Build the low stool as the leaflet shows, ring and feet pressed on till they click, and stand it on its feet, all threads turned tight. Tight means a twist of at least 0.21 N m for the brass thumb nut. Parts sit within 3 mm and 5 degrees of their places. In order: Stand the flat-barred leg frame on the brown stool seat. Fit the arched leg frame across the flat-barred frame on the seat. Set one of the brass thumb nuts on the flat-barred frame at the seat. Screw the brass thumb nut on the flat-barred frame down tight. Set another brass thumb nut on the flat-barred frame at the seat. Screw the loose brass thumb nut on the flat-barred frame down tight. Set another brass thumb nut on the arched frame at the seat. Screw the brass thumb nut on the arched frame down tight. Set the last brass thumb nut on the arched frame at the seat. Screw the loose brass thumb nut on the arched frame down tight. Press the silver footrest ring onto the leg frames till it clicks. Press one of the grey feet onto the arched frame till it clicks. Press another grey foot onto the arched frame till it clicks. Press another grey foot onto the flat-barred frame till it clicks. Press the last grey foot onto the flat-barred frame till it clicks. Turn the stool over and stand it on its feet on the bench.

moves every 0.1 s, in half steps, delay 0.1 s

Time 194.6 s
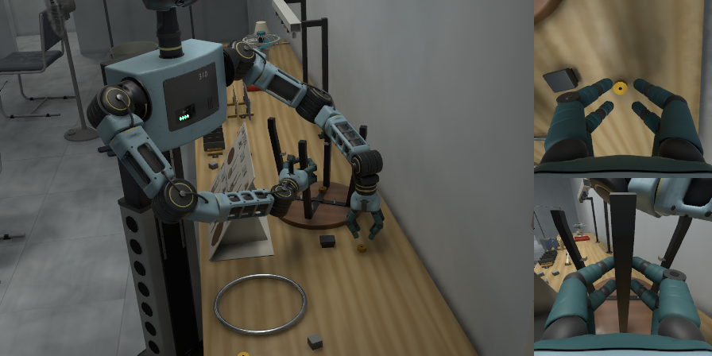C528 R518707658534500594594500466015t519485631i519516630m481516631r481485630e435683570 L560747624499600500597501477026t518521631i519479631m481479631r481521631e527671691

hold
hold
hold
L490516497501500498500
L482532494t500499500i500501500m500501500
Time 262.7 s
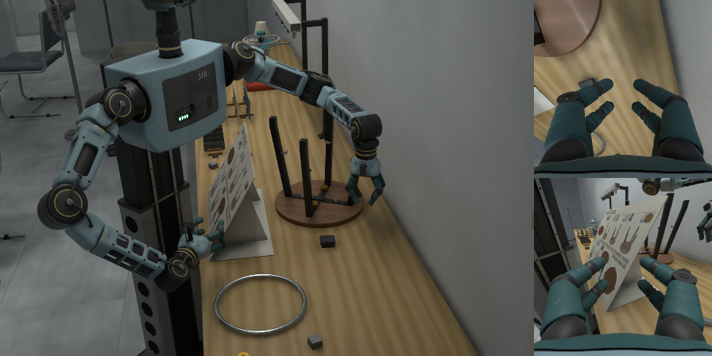C528 R452722600534500594594500466044t519470631i519530631m481530631r481470631e378668542 L561723636500600500595500468026t518521631i519479631m481479631r481521631e530663706

R499450502e498456503 L498448503e500452500
R499434502e496442499 L498434503e501444498
R499432502e497440498 L499432502e501442498
R499436502e498442499 L499436502e501442498
R497444500e503446500 L499442502e500444497
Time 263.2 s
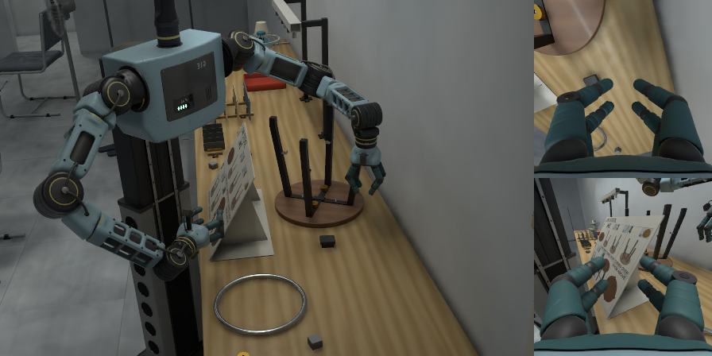C528 R452712600534500594594499466044t519470631i519530631m481530631r481470631e377660543 L561713636500600500595500468026t518521631i519479631m481479631r481521631e530655706

R497444500e503446500 L499444502e500444497
R499446502e503446500 L497446500e500444497
R499444502e503446500 L497444500e500444497
R499446502e504448501 L497446500e500446497
R499454502e505452504 L499454502e498448496
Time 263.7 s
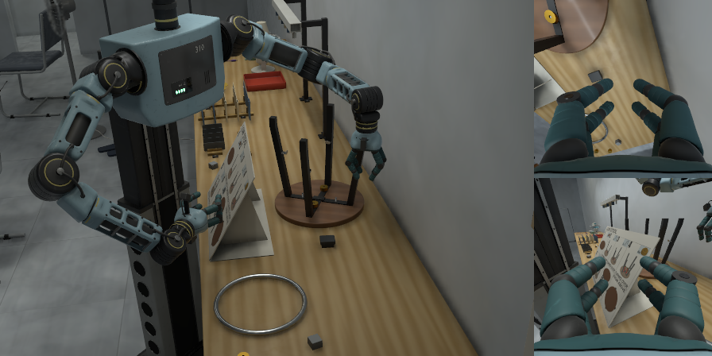C528 R452701600534500594594500466044t519470631i519530631m481530631r481470631e377649543 L561702636500600500595500468026t518521631i519479631m481479631r481521631e530644706

Re506468505 L499470502e498464496
hold
hold
hold
hold
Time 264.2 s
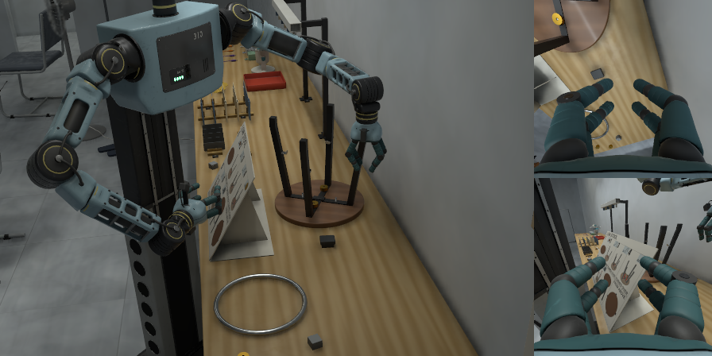C528 R452696600534500594594500466044t519470631i519530631m481530631r481470631e378642543 L561696636500600500595500468026t518521631i519479631m481479631r481521631e530637706

R497498500
B504495497
B513486491
B524474484
B532464479
B537458475
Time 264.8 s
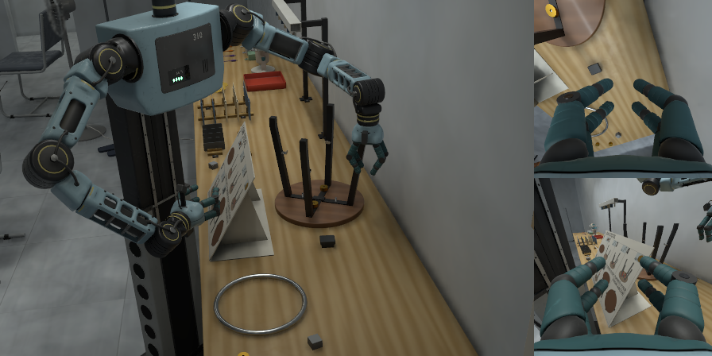C528 R451695597535501593594499465044t519470631i519530631m481530631r481470631e376642537 L561696631500600500594500466026t518521631i519479631m481479631r481521631e532637695

B538457474
B536460476
B530467480
B521478486
B510489493
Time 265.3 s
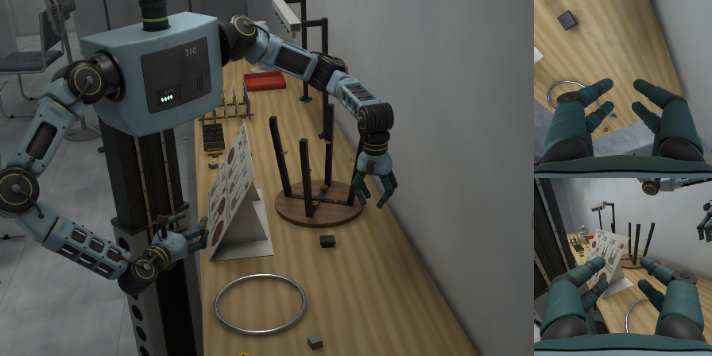C528 R446696560544500590590500456044t519470631i519530631m481530631r481470631e367642513 L559696584500600501591500458026t518521631i519479631m481479631r481521631e536637658

B506494496
B513488492
B526478485
B536468478
B542463475
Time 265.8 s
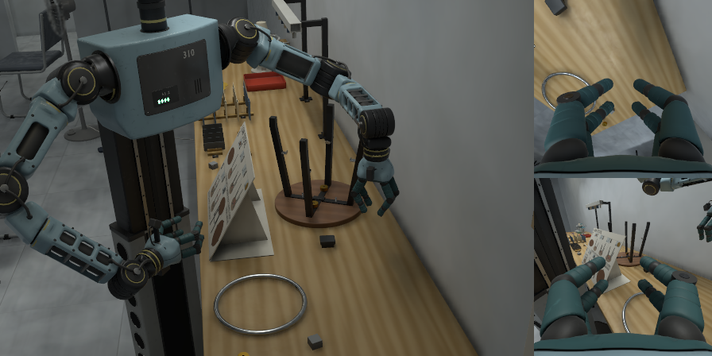C528 R445695553547501588588499453044t519470631i519530631m481530631r481470631e364642504 L559696573500600499589499454026t518521631i519479631m481479631r481521631e537637643

L498502483 B543462474
B540465476
B532471481
B522481487
B510492494
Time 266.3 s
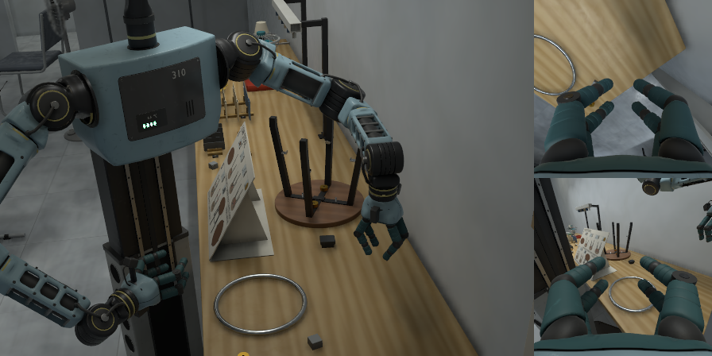C528 R440696519555500584584500445044t519470631i519530631m481530631r481470631e355642482 L555696529500600501585500447026t518521631i519479631m481479631r481521631e541637606

hold
hold
hold
hold
hold
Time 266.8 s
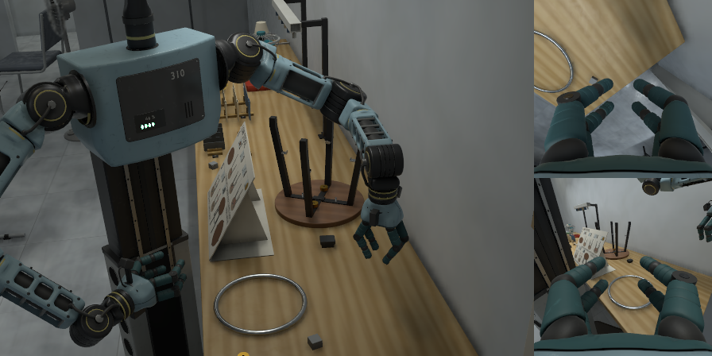C528 R440695518555501583583499445044t519470631i519530631m481530631r481470631e354642480 L555696527500600500584500446026t518521631i519479631m481479631r481521631e541637601

hold
hold
hold
hold
hold
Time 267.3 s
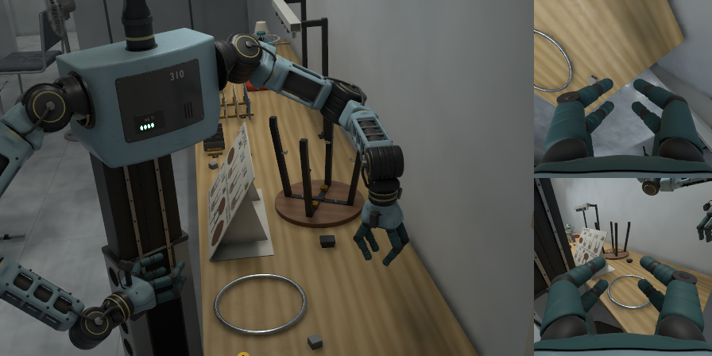C528 R440696517556500583583500444044t519470631i519530631m481530631r481470631e354642480 L555696526500600500584500446026t518521631i519479631m481479631r481521631e541637601

hold
hold
L469518496500502500500
L440538492500504500500
L406562486500506500500
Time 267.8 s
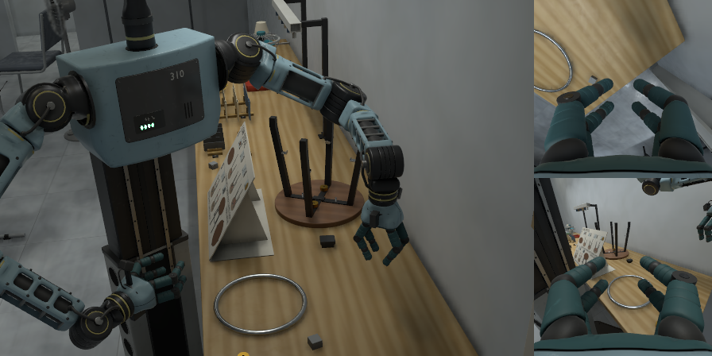C528 R440696517556500583583500444044t519470631i519530631m481530631r481470631e354642480 L554697525500600500584500446026t518521631i519479631m481479631r481521631e541637601

L384576481500508500500
L372584479500508500500
L368586479499508502500
L366586478497508501500
L366586478497510501500
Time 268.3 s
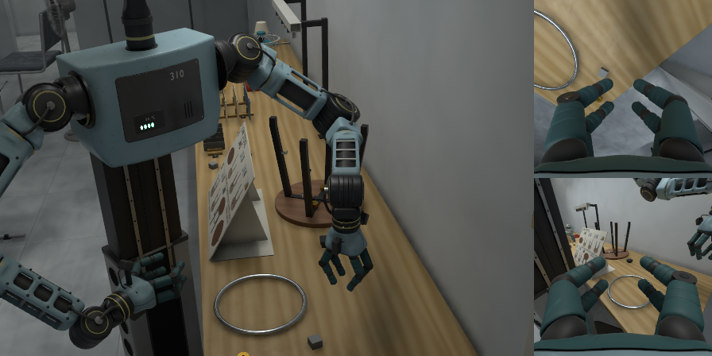C528 R440696517556500583583500444044t519470631i519530631m481530631r481470631e354642480 L535710522501600501582500442026t518521631i519479631m481479631r481521631e536645597

L367586481500510500500
L368586479500510500500
L368586479500508500500
L368588479497508501500
L368586479497508501500
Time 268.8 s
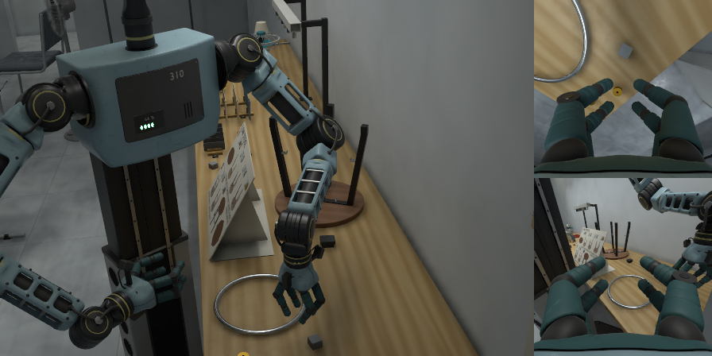C528 R440696517556500583583500444044t519470631i519530631m481530631r481470631e354642480 L509727517500600501578500437026t518521631i519479631m481479631r481521631e525656588

L370586480497508501500
L380578482498508499500
L396566484498508499500
L430544490
hold
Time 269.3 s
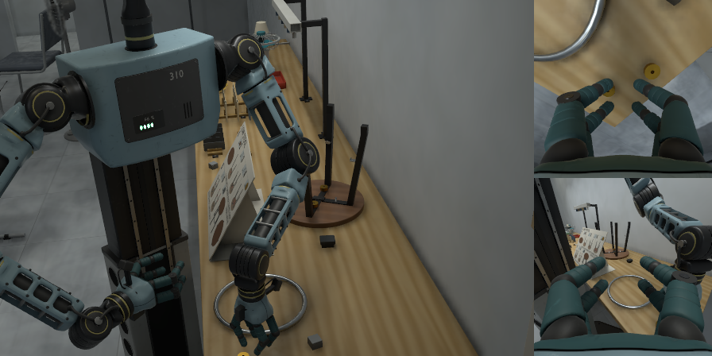C528 R439696517556500583583500444044t519470631i519530631m481530631r481470631e354642480 L482746512500600501574500433026t518521631i519479631m481479631r481521631e509663578

hold
hold
hold
hold
hold
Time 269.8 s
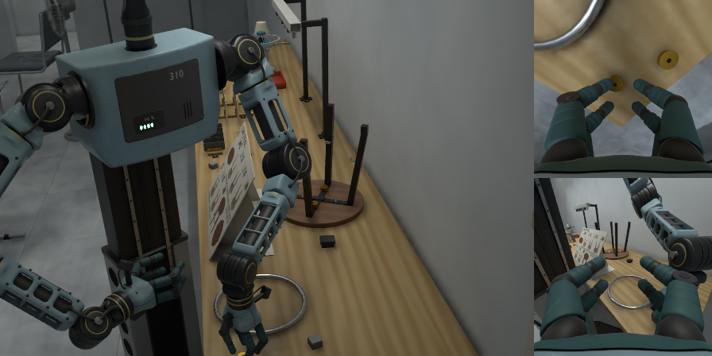C528 R440696517556500583583500444044t519470631i519530631m481530631r481470631e355642480 L477749512500600500573500432026t518521631i519479631m481479631r481521631e505664576

L494514515
L490530524499500502500t500499500m500501500
L489546526t500496499i500506499m500506499r500495499
L495548517t500497500i500503500m500503500r500497500
L496536509t500497499i500506499m500505499r500495499
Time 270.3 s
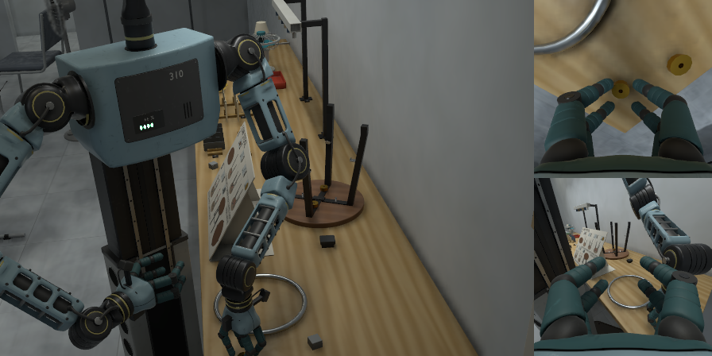C528 R440696517556500583583500444044t519470631i519530631m481530631r481470631e355642480 L476754514500600500573500432022t518519631i519481631m481481631r481519630e504665578

L498520504t500501500i500499500m500499500r500501500
L499506502500500500500t500500501i500499500m500499500r500500501
Lt500497501i500503501m500504501r500497501
Lm500504501
Lt500495500m500504500r500495500
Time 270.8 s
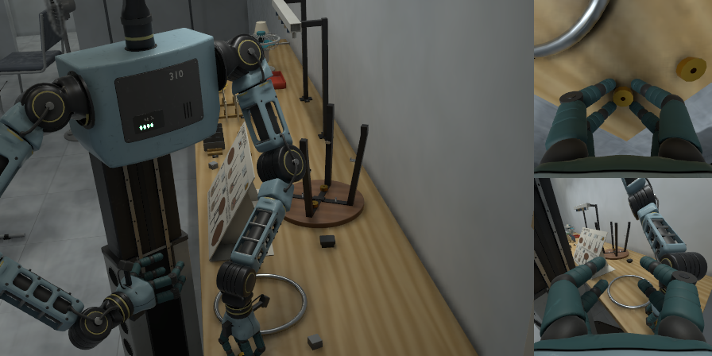C528 R439696517556500583583500444044t519470631i519530631m481530631r481470631e355642480 L475757515500600500573500432017t518517631i519484631m481484631r481517631e502666577

Lt500494500i500505500m500506500r500495500
Lt500494500i500506500m500506500r500495500
Lt500494500i500506500r500495500
Lt500494500i500506500m500506500r500495500
Lm500504500r500499500
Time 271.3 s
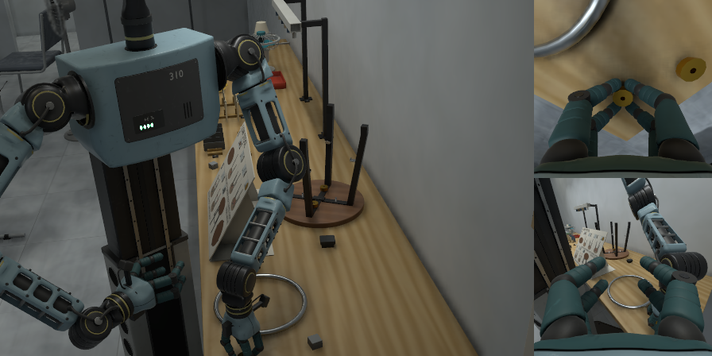C528 R439696517556500583583500444044t519470631i519530631m481530631r481470631e355642480 L475757515500600500573500432002t518509631i519491632m481490632r481510631e502666577

Lt500497498i500506497m500507497r500494497
Lt500492496i500513494m500513494r500487495
Lt500489495i500517492m500516492r500483493
L499492502
L499482502i500512494r500488494
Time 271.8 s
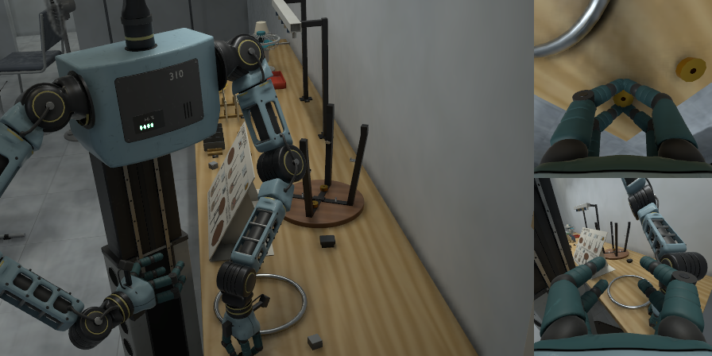C528 R440696517556500583583500444044t519470631i519530631m481530631r481470631e355642480 L475757515500600500573500432000t519503630i519497630m481497630r481504630e502666577

L501464503
L505448504i500512494
L527440509
L551436517
L580430525
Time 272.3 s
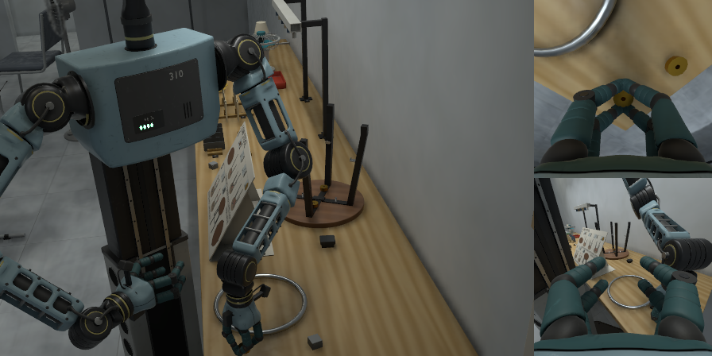C528 R439696517556500583583500444044t519470631i519530631m481530631r481470631e355642480 L476750515500600500573500432000t519503630i519497630m481497630r481504630e506665579

L600422531
L611416534
L615412536
L615412536
L615412536
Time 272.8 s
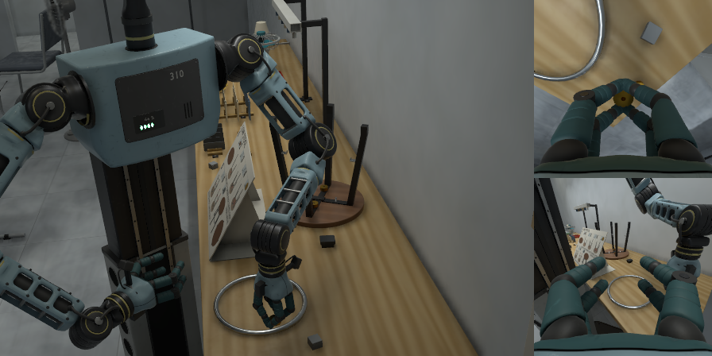C528 R440696517556500583583500444044t519470631i519530631m481530631r481470631e355642480 L495735520500600499573500432000t519503630i519497630m481497630r481504630e521659589

L617412537
L615414536
L608420533m500512494
L590430527
L561452519
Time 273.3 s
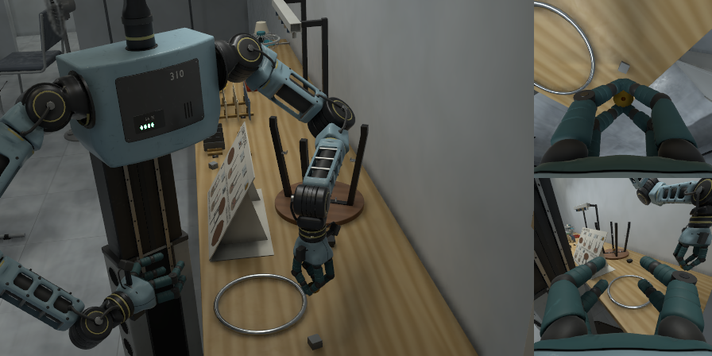C528 R440696517556500583583500444044t519470631i519530631m481530631r481470631e355642480 L519717528500600500573500432000t519503630i519497630m481497630r481504630e534648601

hold
hold
hold
hold
hold
B500501503
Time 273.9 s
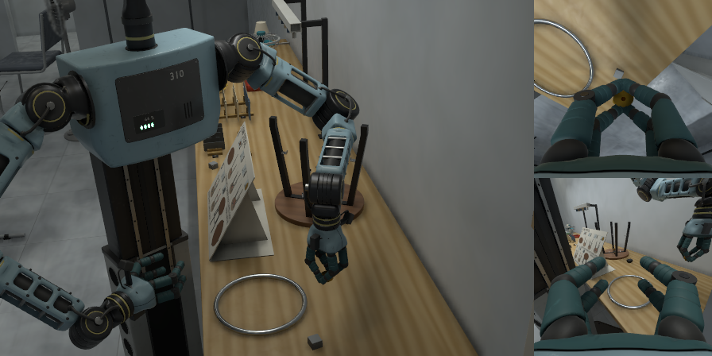C528 R440696517556500583583500444044t519470631i519530631m481530631r481470631e354642480 L525712529500600500573500432000t519503630i519497630m481497630r481504630e537644604

B500503511
B500507523
B500511536
B499514548
B499517558
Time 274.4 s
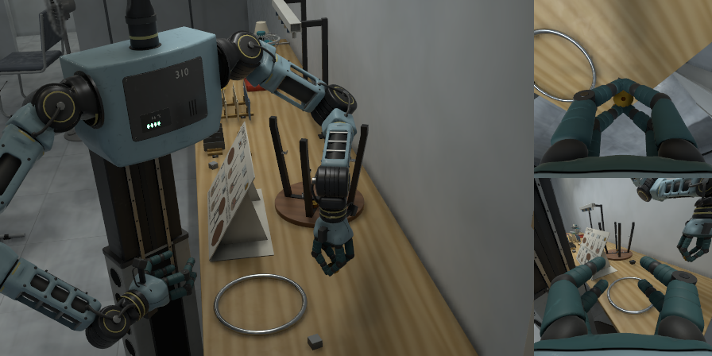C528 R447696520549500587587500451044t519470631i519530631m481530631r481470631e363642477 L531712539500600500578500438000t519503630i519497630m481497630r481504630e537644612

B499520565
B499522572
B499523577
B498523579
B498523579
